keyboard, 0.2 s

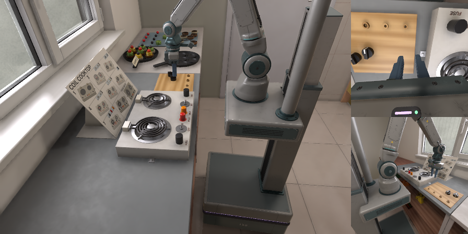R -28 541 1093, 1 100 -1, 1 -1 -100, 24. Base. Camera 668, -3 60 80, 100 4 0

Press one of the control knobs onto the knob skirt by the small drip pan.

> a8 f3 w52 q1
